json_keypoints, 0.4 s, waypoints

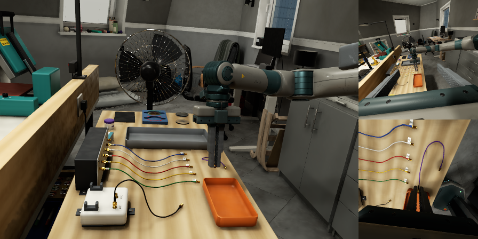R 639 -329 61, -5 19 -98, -96 -27 0, 8. L 502 126 424, 18 -94 -28, -98 -19 2, 128. Camera 734 451 442, 2 -95 -31, -100 -5 8
{"right": {"points": [645.1, -350.9, 179.0, 652.6, -324.9, 61.2, 625.5, -332.3, 61.2]}, "left": {"points": [481.0, 239.1, 458.0, 429.8, 111.7, 426.0, 575.0, 140.2, 422.5]}}

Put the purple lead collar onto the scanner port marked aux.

{"right": {"points": [652.9, -349.4, 246.4, 656.0, -324.5, 128.6, 636.7, -329.8, 128.7]}, "left": {"points": [481.2, 239.0, 457.7, 430.0, 111.6, 425.7, 575.2, 140.1, 422.3]}}
